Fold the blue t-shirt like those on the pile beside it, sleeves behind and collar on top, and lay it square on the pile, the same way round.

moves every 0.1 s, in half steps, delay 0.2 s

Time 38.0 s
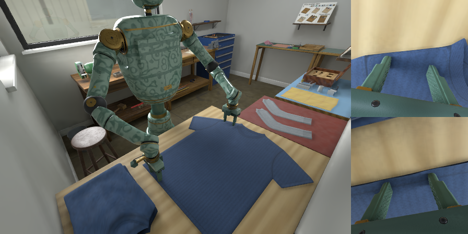C534 R468672374500600500434500575060e410583400 L585672476500600500566500425059e561592540

hold
L501504502
R498506501
R498506501500500500495 L500504500500500500496
R498504501
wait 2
R498504501501500502495 L499504503500500500495
hold
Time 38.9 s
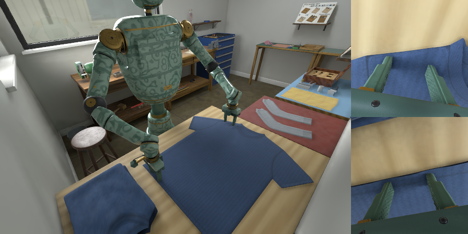C534 R468672374501600500434501575055e409583400 L585672476500600499566500425055e561592540

hold
R498506501 L499506503
R498506501500500500495 L499506503502500499495
R498504501
hold
hold
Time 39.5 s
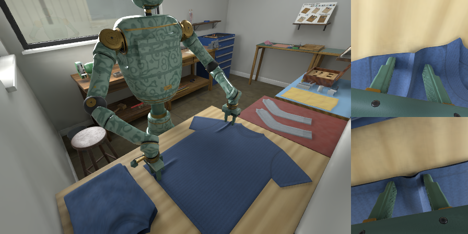C534 R468672373500600499434501575045e410583400 L585672476500600499566499425045e561592540

L501504502
hold
hold
L499506503
hold
R498506501
hold
hold
R498504501 L500504500
hold
L499506503
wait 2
R498506501 L499504503
hold
R498504501
L500506500
hold
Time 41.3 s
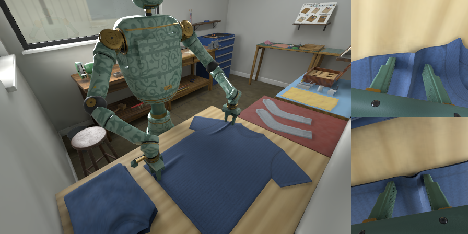C534 R468672373500600500434500575045e410583400 L585672476500600499566499425045e561592540

hold
hold
L499504503
R498506501
hold
hold
R498504501 L500506500
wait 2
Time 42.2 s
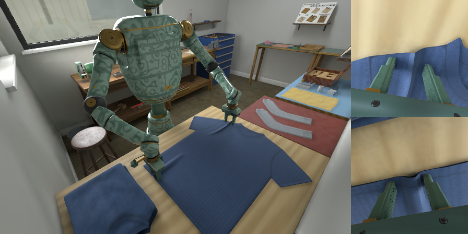C534 R468672373500600500434501575045e410583400 L585672476500600499566499425045e561592540

hold
R498506501
L499504503
hold
R498504501
hold
L501506502
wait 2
R498506501
hold
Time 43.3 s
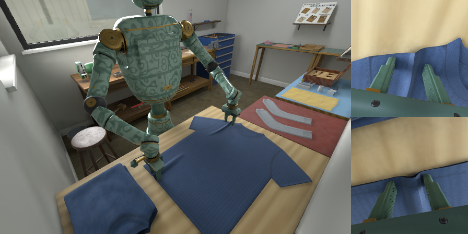C534 R468672373500600500434501575045e410583400 L585672476500600499566499425045e561592540

hold
R498504501
L499504503
hold
hold
R498506501 L500506500
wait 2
R498504501500500500495 L499504503500500500495
hold
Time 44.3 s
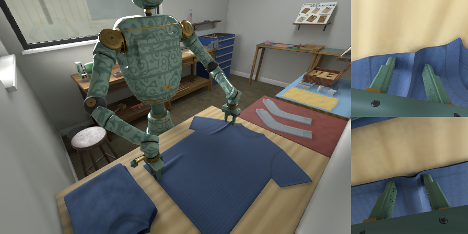C534 R468672373500600499434501575045e410584400 L585672476500600499566499425045e561592540

hold
L501506502
R498506501
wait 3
R498504501 L500504500
hold
hold
L501506502
R498506501
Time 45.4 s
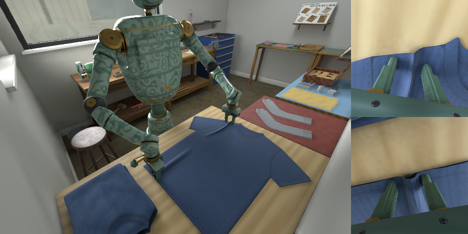C534 R468672373501600499434501575041e410583400 L585672476500600499566499425040e561592540

hold
L501504502
hold
R498504501
hold
L500506500
hold
hold
R498506501 L501504502
hold
hold
hold
R498504501 L501506502
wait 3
R498506501
L501504502
hold
R498504501
L500506500
hold
hold
R498506501 L501504502
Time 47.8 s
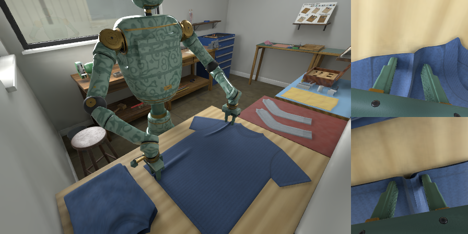C534 R468672373501600499434501575041e410583400 L585672476500600499566499425040e561592540

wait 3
R498504501 L501506502
hold
hold
R498506501
hold
L501504502
R498504501
hold
L499506503
hold
R498506501501500502495 L501506502503500501495
hold
L499504503500500500500
R498504501502502499497 L499506503
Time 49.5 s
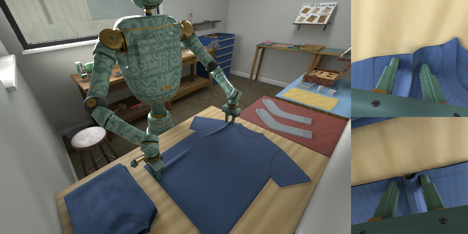C534 R468672373500600499434500575036e410584400 L585672476500600500566500425036e561591540

hold
R498506501500500500500
hold
L499504503
R498504501
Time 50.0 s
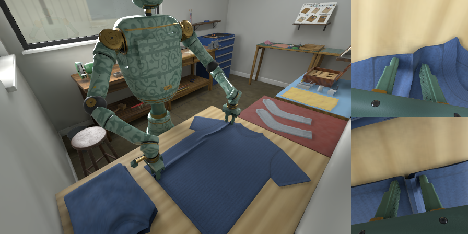C534 R468672373500600500434501575033e410584400 L585672476500600499566499425036e561592540

R499504503501500502503
L498506501
hold
R498506501502500499497
hold
R498504501500500500500
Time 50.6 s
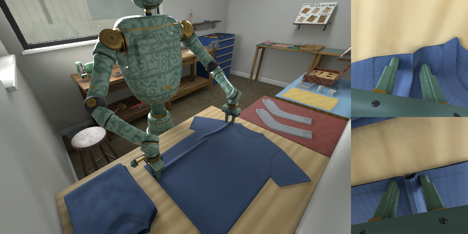C534 R468672373500600500434500575033e410584400 L585672476500600499566499425036e561592540

L499504503
hold
R498506501
R498506501500500500503 L498506501
R496504502
hold
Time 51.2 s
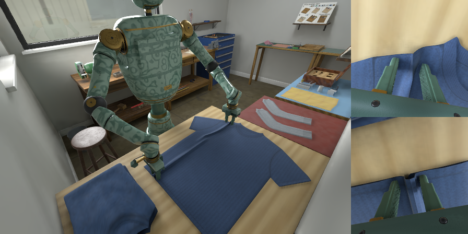C534 R468672373500600500434501575033e410584401 L585672476500600499566499425036e561592540

R498506501501500502497
L499504503
hold
hold
R498504501 L499506503
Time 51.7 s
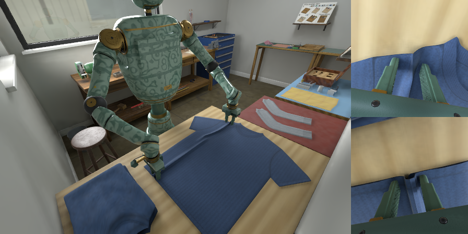C534 R468672373500600499434500575033e410584400 L585672476500600499566499425036e561592540

hold
hold
R498504501502500499503
hold
R498506501500500500497
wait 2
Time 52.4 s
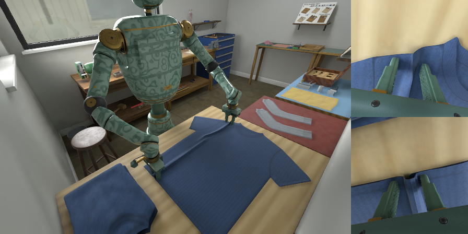C534 R468672373501600500434500575035e410584400 L585672476500600499566499425036e561591540

R497504503
hold
R498506501 L499504503
R498506501501500502503
hold
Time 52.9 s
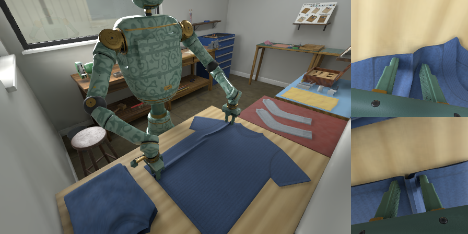C534 R468672373501600500434501575033e410584400 L585672476500600499566499425036e561591540

R498504501 L498506501
R498504501500502500497
hold
hold
R498506501
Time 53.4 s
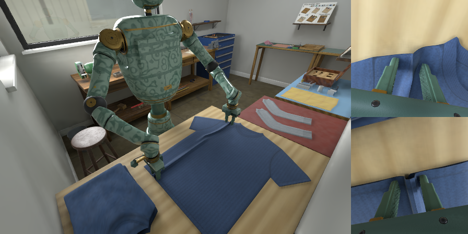C534 R468672373500600499434501576033e410584400 L585672476500600499566499425036e561592540

L499504503
hold
R498504501502500499503
L498506501
R498506501500500500497
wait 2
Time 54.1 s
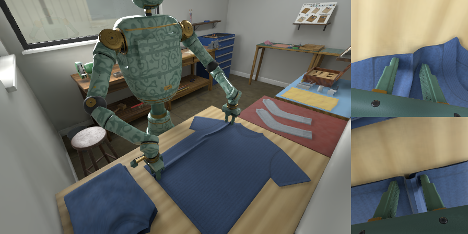C534 R468672373501600500434501575033e410584400 L585672476500600499566499425036e561592540

R498504501501500502497 L499504503502500499495
hold
R498506501
L501506502501500502497
L500506500501500502490
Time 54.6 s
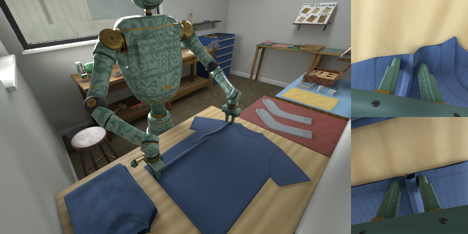C534 R468672373500600500434500575031e410584400 L585672476500600500566499425031e561592540

R498504501
L499504503500500500509
hold
R499506503
hold
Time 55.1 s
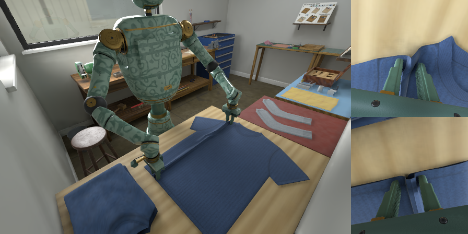C534 R468672373500600500434500575031e410584400 L585672476500600499566500425030e561591540

L498506501
R498504501
R498504501502500499495 L498506501500500500495
hold
R496506502500500500497 L499504503
hold
R496504502501500502497 L500506500502500499495
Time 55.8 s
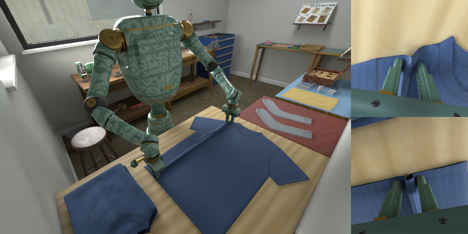C534 R468672373501600500434501575023e410584400 L585672476500600499566499425025e561591541

hold
R498506501
hold
R498506501500500500495 L499504503501500502495
R498504501
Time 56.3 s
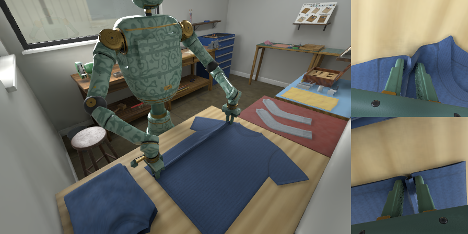C534 R468672373500600500434500575020e410584400 L585672476500600499566499425020e561592540

hold
hold
R498506501501500502495 L499506503500500500495
hold
R498504501500500500497
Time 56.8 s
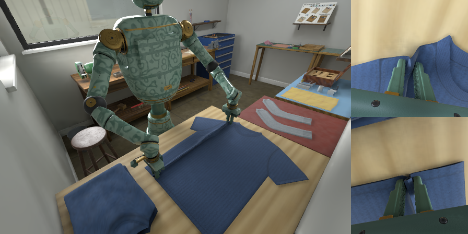C534 R468672373500600500434501575011e410584400 L585672476500600499566500425011e561591540

hold
R498506501500500500497 L499506503502500499497
hold
R496504502503500501503
R500500500500500500500 L500500500500500500500
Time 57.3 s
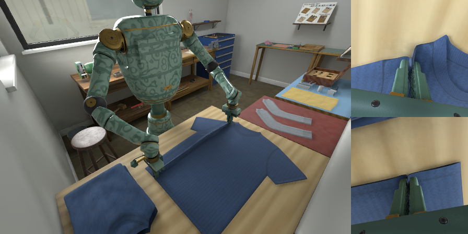C534 R468672373500600499434501575004e410584401 L585672476500600499566499425007e561592540

hold
hold
L500500500500500500497
hold
L500502500500500500503
